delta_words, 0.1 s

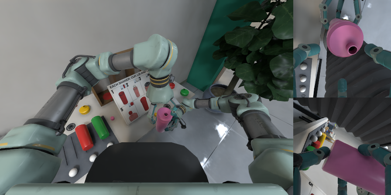R 84 515 247, -78 1 -63, -1 -100 -1, 56, tips 0 -31 146, 34 19 146, -33 20 146. L 56 350 227, 10 99 -12, 99 -12 -12, 84, tips 0 50 146, 43 -25 147, -43 -25 147. Base. Head 0 48. Camera 1443, 0 75 67, 100 0 0

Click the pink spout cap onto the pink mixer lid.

R left 1 tipaway 0 close 15t500508497i464492486m533492488 L left 61 down 4 near 18 tipnear 16 ccw 27 tipright 5 open 1t500500500i500500500m500500500 B500500500 E501500
